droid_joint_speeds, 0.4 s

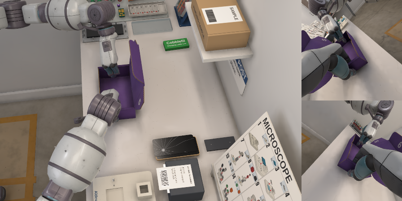R joints 95 33 -60 98 80 -66 -35, 767 12 32, 18 4 -98, 8 100 5, 0, tips 22 44 153, 25 72 153, 9 56 78. L joints 85 45 -41 93 88 -81 -60, 783 225 30, 19 3 -98, 0 100 3, 0, tips 23 -44 153, 25 -68 154, 8 -56 78. Torso joints 327. Base. Camera 786 -743 1132, 9 59 -81, 99 -15 0

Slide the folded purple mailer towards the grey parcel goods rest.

[0.00, 0.00, 0.00, 0.00, 0.00, 0.00, 0.00, 1.00, 0.000, 0.000, 0.000, 0.000, 0.000, 0.000, 0.000, 0.000, 0.000, 0.00, 0.00, 0.00, 0.00, 0.00, 0.00, 0.00, 1.00, 0.000, 0.000, 0.000, 0.000, 0.000, 0.000, 0.000, 0.000, 0.000, 0.000, 0.072, -0.030, 0.000]
